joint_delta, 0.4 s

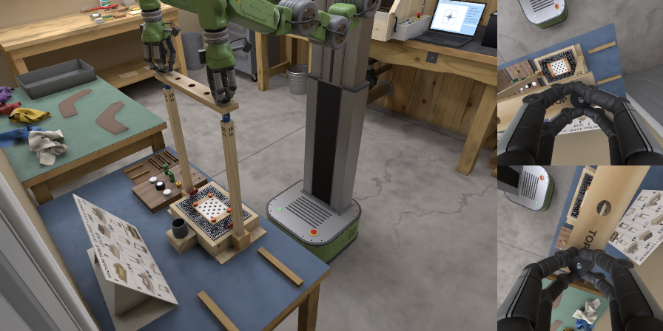R joints -8 69 38 8 64 -152 47, 681 -117 1261, 0 0 -100, 91 41 0, 0, tips 20 -10 146, 18 5 144, -18 9 145, -18 -7 144. L joints 1 66 38 13 71 -160 -40, 681 207 1260, -1 0 -100, 34 94 -1, 0, tips 21 -2 141, 18 -11 145, -18 1 142, -18 9 144. Torso joints 815. Base. Camera 1171 916 1663, -50 -63 -60, -75 65 -6

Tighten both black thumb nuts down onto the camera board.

R501500504497496503546500t499502500i500502501m500498499r500498501 L501497508499507493461500t497507504i500506499m500496502r500496500 B500500500
